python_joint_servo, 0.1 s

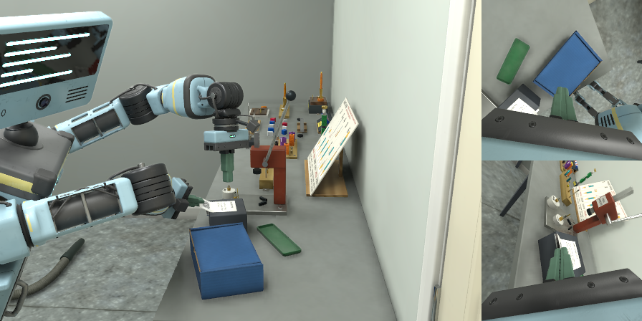R joints 124 -13 -113 90 -157 60 34, 520 239 97, 76 50 -41, 50 -5 87, 0. L joints 137 15 -95 65 -63 91 -9, 579 49 240, -3 -20 -98, -86 -49 13, 0. Torso joints 405. Base. Camera 391 -1127 687, 18 93 -32, 98 -19 -2
right.servo_j([2.160, -0.232, -1.969, 1.563, -2.748, 1.046, 0.586])
right.gripper.move(0.000)
left.servo_j([2.397, 0.253, -1.667, 1.133, -1.101, 1.581, -0.150])
left.gripper.move(0.000)
torso.move(0.405)
base.move(0.000, 0.000, 0.000)

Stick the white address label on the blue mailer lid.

right.servo_j([2.163, -0.229, -1.963, 1.564, -2.753, 1.045, 0.589])
